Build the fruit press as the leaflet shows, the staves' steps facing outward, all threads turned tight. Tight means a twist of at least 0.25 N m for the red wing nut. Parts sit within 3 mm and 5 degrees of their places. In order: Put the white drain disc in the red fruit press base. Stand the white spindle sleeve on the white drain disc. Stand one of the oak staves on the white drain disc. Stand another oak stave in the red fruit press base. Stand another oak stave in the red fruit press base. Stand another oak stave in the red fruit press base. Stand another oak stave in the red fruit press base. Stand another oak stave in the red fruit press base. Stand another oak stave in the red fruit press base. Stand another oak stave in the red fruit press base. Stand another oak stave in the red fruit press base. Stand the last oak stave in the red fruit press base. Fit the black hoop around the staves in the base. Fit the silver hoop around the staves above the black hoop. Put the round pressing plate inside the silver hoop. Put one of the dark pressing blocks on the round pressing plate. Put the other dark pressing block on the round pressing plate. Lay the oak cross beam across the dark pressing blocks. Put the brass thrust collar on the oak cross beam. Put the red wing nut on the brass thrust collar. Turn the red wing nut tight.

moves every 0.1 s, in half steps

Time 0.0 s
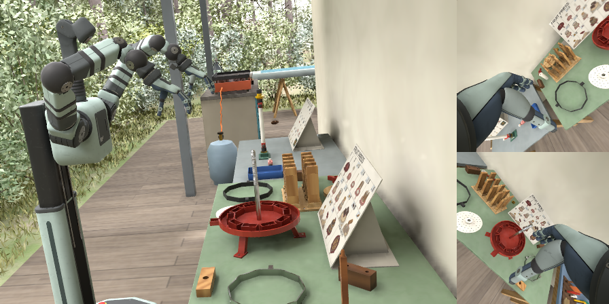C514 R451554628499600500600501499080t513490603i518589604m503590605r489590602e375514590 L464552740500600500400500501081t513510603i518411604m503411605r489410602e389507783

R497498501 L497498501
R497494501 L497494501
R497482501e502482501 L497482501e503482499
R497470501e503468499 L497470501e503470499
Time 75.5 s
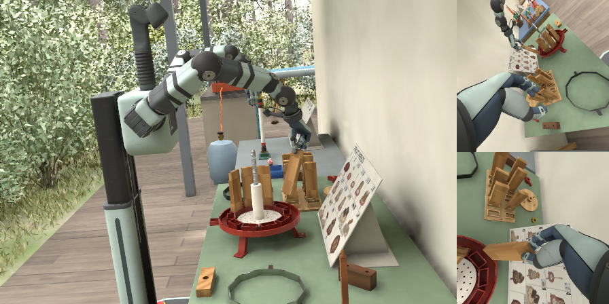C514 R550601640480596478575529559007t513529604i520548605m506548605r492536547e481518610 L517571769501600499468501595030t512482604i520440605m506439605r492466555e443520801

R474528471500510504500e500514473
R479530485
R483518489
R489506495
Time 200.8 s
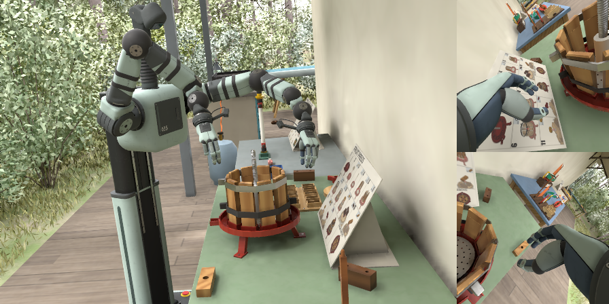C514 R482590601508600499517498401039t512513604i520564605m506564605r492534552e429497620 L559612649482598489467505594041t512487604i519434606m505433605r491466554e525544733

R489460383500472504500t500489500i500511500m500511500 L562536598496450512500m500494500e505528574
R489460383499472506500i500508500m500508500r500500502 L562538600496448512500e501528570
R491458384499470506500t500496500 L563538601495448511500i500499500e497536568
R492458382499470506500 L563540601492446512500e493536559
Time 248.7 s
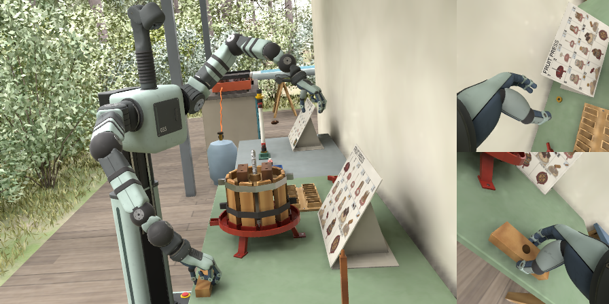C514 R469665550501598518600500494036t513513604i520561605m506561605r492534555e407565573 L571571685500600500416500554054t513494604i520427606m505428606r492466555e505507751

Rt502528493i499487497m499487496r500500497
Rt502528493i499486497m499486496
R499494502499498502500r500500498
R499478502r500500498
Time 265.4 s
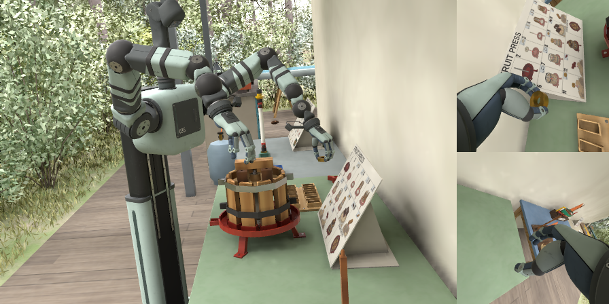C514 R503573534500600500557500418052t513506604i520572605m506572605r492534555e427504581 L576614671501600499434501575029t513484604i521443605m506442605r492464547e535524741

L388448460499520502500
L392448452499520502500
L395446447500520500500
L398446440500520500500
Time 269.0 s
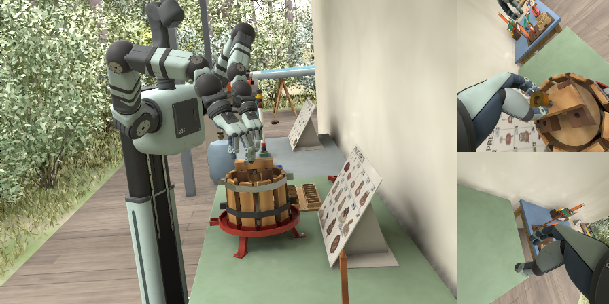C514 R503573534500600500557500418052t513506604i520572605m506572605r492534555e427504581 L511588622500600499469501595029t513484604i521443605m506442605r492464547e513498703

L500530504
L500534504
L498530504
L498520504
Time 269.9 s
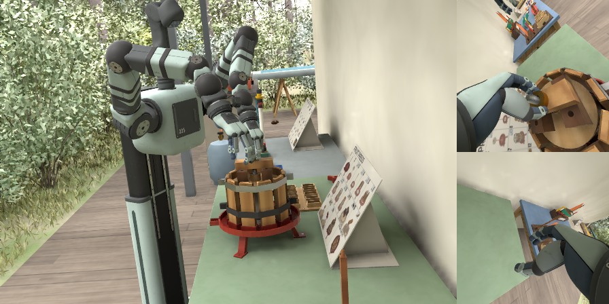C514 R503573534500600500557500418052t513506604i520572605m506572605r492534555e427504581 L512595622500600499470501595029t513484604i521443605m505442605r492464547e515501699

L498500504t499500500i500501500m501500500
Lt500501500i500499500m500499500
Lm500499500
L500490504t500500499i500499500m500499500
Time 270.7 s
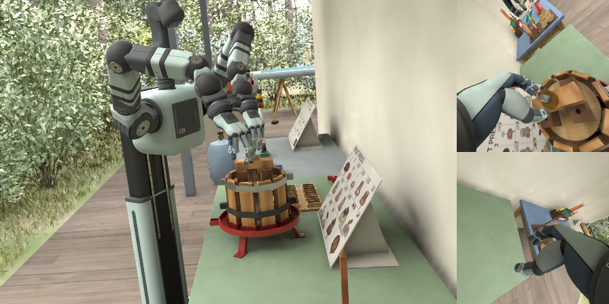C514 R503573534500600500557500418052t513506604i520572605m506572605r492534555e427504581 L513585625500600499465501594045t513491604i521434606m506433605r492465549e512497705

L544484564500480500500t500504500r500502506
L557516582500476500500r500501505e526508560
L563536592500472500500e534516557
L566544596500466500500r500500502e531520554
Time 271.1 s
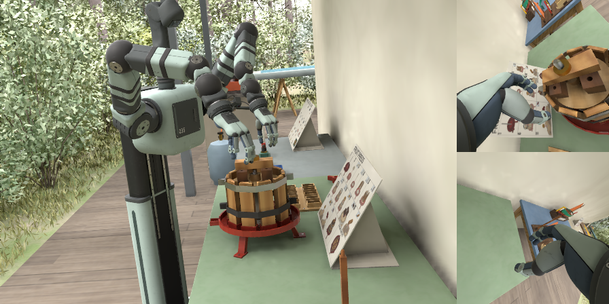C514 R503573534500600500557500418052t513506604i520572605m506572605r492534555e427504581 L526589643500600499447501585052t513493604i520429605m506429605r492466554e516498718

L566546596500464500500e527520549
L563546597501462498500r500500501e524522546
L563544597501460498500e525526544
L564544595502458501500e524528541
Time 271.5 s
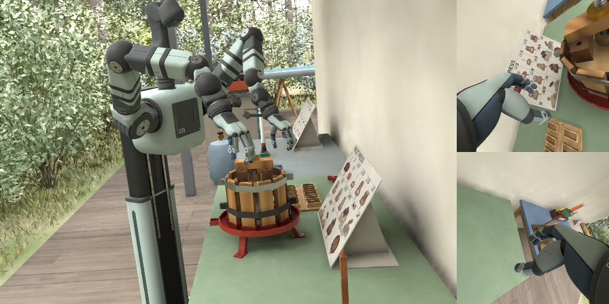C514 R503573534500600500557500418052t513506604i520572605m506572605r492534555e427504581 L540599663500600499425501566052t513493604i520429605m506429605r492466555e521503730

L564546595502456501500e523530538
L564546595501454498500e522532536
L564546595501454498500
L563546597501454498500
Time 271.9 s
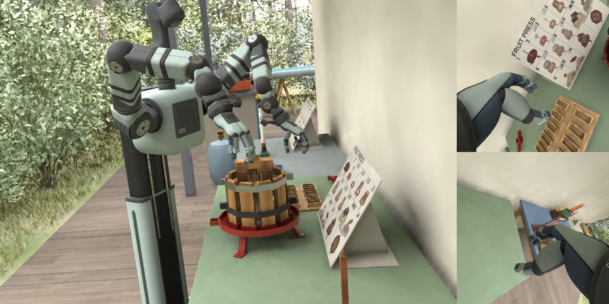C514 R503573534500600500557500418052t513506604i520572605m506572605r492534555e427504581 L555609684500600499407500537052t513493604i520429605m506429605r492466556e526510739

L563544597500454500500
L564544595502454501500
L564544595503454499500
L564544595501454498500e518540522
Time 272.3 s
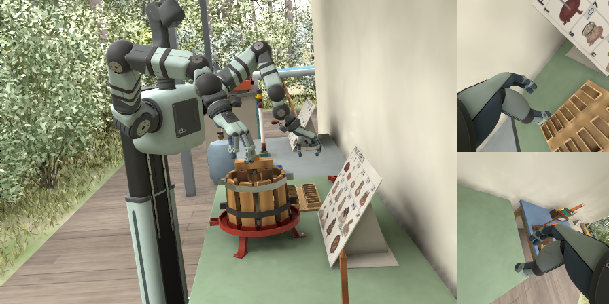C514 R503573534500600500557500418052t513506604i520572605m506572605r492534555e427504581 L569619704500600500400500503052t513493604i520429605m506429605r492466556e529517745

L562544594500454500500e518544522
L562546594500456500500
L564546595501458498500
L564544595501460498500
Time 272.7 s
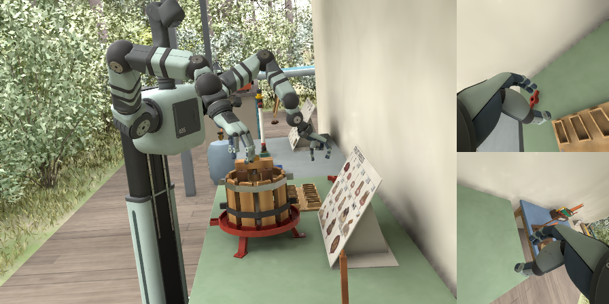C514 R503573535500600500557500418052t513506604i520572605m506572605r492534555e427504581 L584630725500600500405500470052t513493604i520429605m506429605r492466556e533526750

L563542592501462498500
L562544594500464500500
L562546591500466500500
L554556583501470498500
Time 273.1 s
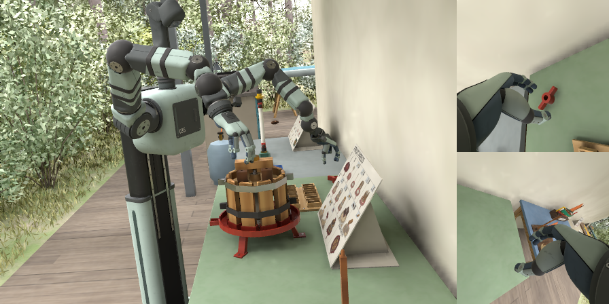C514 R503573535500600500557500418052t513506604i520572605m506572605r492534555e427504581 L598640745499600499416499446052t513493604i520429605m506429605r492466556e537536750

L545568567501476498500
L529568544501482498500
L513556522501488498500
L503540508501492498500
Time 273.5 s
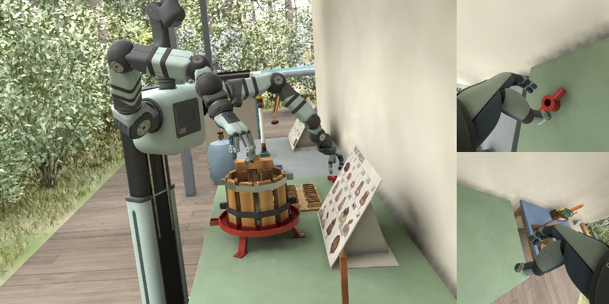C514 R503573535500600500557500418052t513506604i520572605m506572605r492534555e427504581 L604654753499600500423500436052t513493604i520429605m506429605r492466556e542550744

L497524501
L496512498
L498504499498500499500
hold
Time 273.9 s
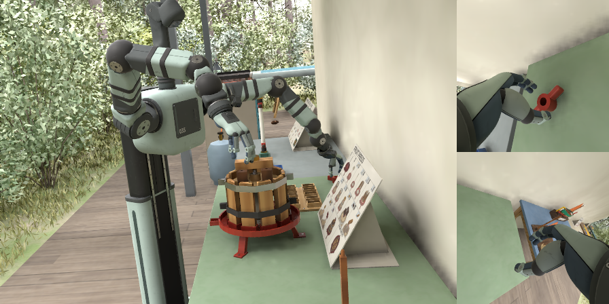C514 R503573535500600500557500418052t513506604i520572605m506572605r492534555e427504581 L604657753500600499424499435052t513493604i520429605m506429605r492466556e543554743

hold
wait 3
L498496499
L497496496
L496496496
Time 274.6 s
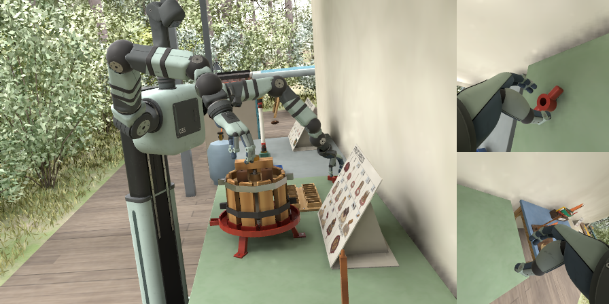C514 R503573535500600500557500418052t513506604i520572605m506572605r492534555e427504581 L604657753500600499424499435052t513493604i520429605m506429605r492466556e543553743

hold
hold
hold
L497510501t500496500i500503500m500504500
L496522500500498500500t500495500i500504500m500505500
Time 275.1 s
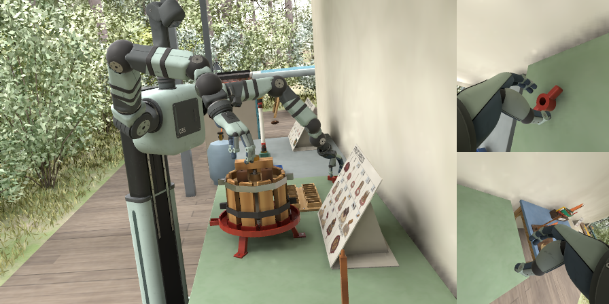C514 R503573535500600500557500418052t513506604i520572605m506572605r492534555e427504581 L604657753500600499424499435052t513493604i520429605m506429605r492466556e543554743

L494526499t500495500i500505500m500505500
L496522500t500495500i500505500m500505500
L496512500t500496500i500505500m500505500
Lt500496500i500505500m500505500
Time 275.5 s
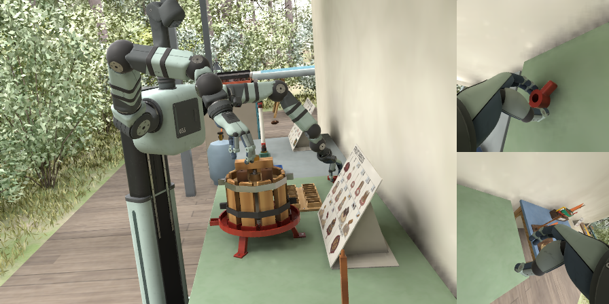C514 R503573534500600500557500418052t513506604i520572605m506572605r492534555e427504581 L603663753500600499425499434038t513487604i520436606m506436605r492466556e543558741

L498498499t500496500i500505500m500505500
Lt500496500i500506500m500505500
Lt500496500i500506500m500505500
Lt500496500i500501500m499500500
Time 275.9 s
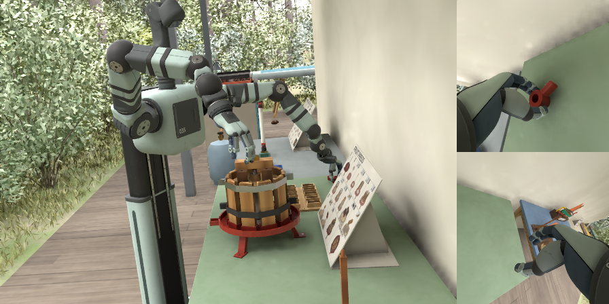C514 R503573535500600500557500418052t513506604i520572605m506572605r492534555e427504581 L603663753500600499425499434029t513483605i520441606m506441606r492466556e543558741

Li500503499m500502499
Lt501489498i499506498m500505498r500500498
Lt501482495i499510497m500509497
Lt501481494i499511497m499510496r500500497
Lt502480494i499512497m499510496
Lm500510497r500500498
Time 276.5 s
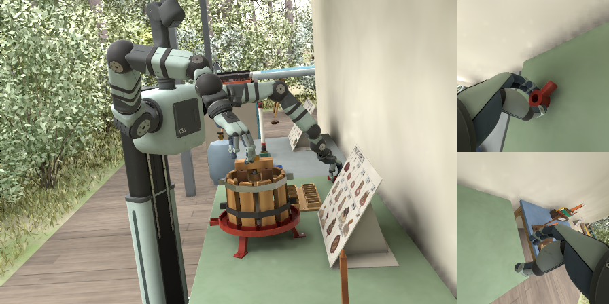C514 R503573535500600500557500418052t513506604i520572605m506572605r492534555e427504581 L603663753500600499425499434026t513481604i521442605m505443605r492466553e543558741

Lt502481495r500500498
Lr500500498
L498494499t502485496i498509498m499507498r500500498
L498478499501502498500t502486497i498508498r500500498
L496454498501504498500r500499498
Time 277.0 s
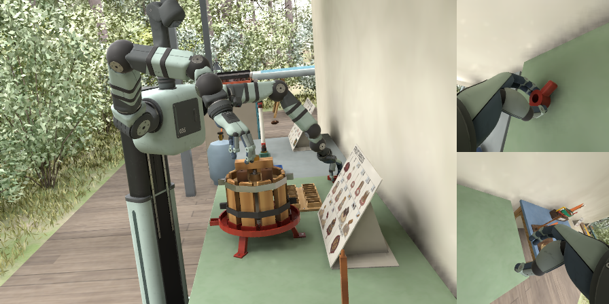C514 R503573535500600500557500418052t513506604i520572605m506572605r492534555e427504581 L603662753500600499425499434026t513481604i520442605m505443605r492466550e543557741

L490424493500508500500t501484496i499509498r500499498
L484400483500514500500t501485496e477420542
L470392462500518500500t501483496i499510498r500499499e470416541
L456400440500522500500t501481495i498511497m500508497r500499499e470424529
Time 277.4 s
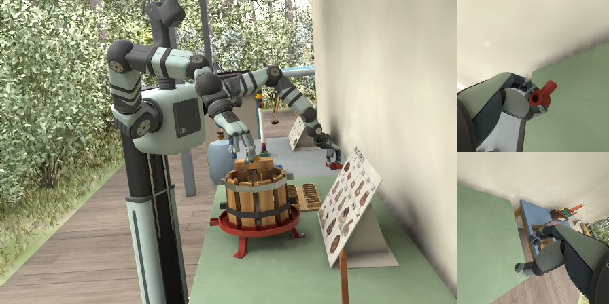C514 R503573535500600500557500418052t513506604i520572605m506572605r492534555e427504581 L600643748500600499419500442026t513481604i520442606m505443605r492465548e538541750

L445418419500526500500t501480495m500509497r500499499e474434512
L435438407502526501500e482448496
L430448402502528501500e487454485
L429450400500530500500
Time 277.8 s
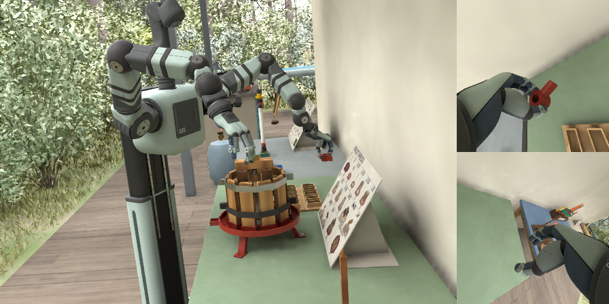C514 R503573535500600500557500418052t513506604i520572605m506572605r492534555e427504581 L589630732501600500410501457026t513481604i520442606m505443605r492464547e533528751

L429448400497532501500
L429448402499534502500
L428450403500534500500
L429450402500534500500
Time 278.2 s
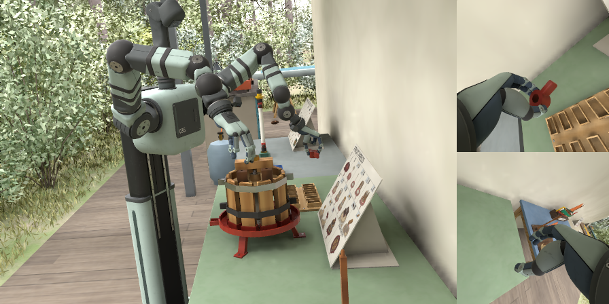C514 R503573535500600500557500418052t513506604i520572605m506572605r492534555e427504581 L571618708501600500401501484026t513481605i520442606m505443605r492464547e531517743

L431448401499536502500
L430450402499536502500e481460448
L429450404500534500500e478462446
L429450404500534500500e472460444
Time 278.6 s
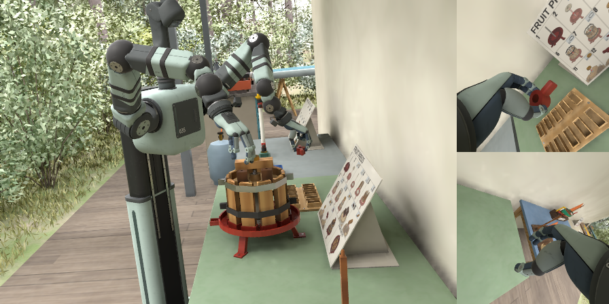C514 R503573534500600500557500418052t513506604i520572605m506572605r492534555e427504581 L557607687501600500401501510026t513481605i520442606m505443605r492464547e526508731

L429448402499536502500
L429448402497534501500
L429450404499534502500
L429450404500532500500
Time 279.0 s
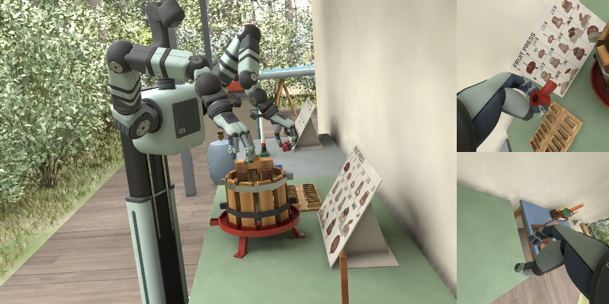C514 R503573534500600500557500418052t513506604i520572605m506572605r492534555e427504581 L542597665500600500407500536026t513481605i520442606m505443605r492464547e517499719

L430450402498530499500
L430450402499528502500
L429448404499528502500e468486457
L430448407498526499500e468490457
